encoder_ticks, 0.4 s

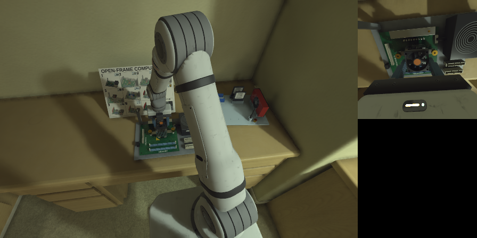R joints -16 34 114 0 32 20, 524 131 116, 0 -1 -100, -6 -100 1, 58. Torso joints 514. Camera -1 136 778, 63 -12 -77, -19 -98 0
1868,2434,3345,2042,2416,2275,58,514

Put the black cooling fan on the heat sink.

1863,2442,3346,2047,2405,2274,48,514
